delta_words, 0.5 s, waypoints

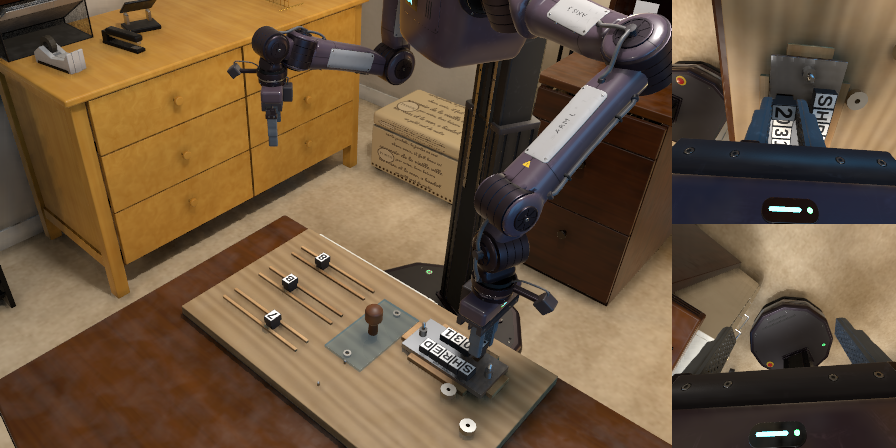R -140 764 1404, 0 100 0, -1 0 100, 110. L 251 825 773, 0 100 0, -69 0 -73, 25. Base. Camera 1656, 0 60 80, 100 -1 0

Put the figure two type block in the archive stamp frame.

R right 0 L left 1 down 12 tipaway 0 close 6 B500500500
